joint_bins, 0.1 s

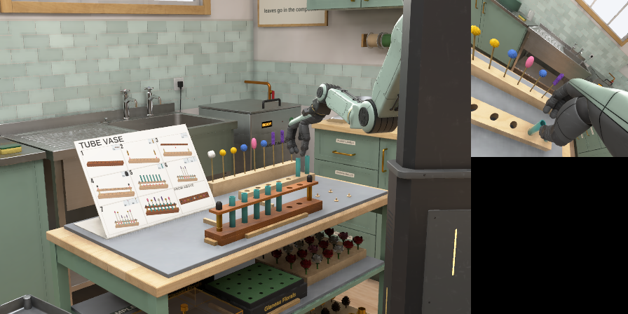R joints -16 28 74 14 -63 -21, 726 250 143, 5 4 -100, 82 57 6, 26, tips 19 33 149, 31 79 150, 8 79 150, -13 49 80. Torso joints 812. Base. Camera -1382 484 592, 98 0 -22, 0 -100 -1

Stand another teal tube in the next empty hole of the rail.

128 128 127 128 129 128 58 128 128 128 128 128 128 128 128 128 128 128 128 128 128 128 128
